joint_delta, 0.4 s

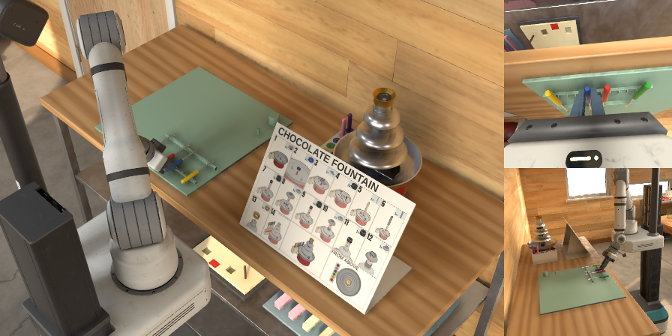R joints -59 42 132 67 -32 -10, 381 323 29, 58 1 -82, 0 100 1, 11. Torso joints 532. Base. Camera -453 -906 1384, 50 53 -68, 71 -71 -3

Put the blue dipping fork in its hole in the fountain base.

R505470504529505466489
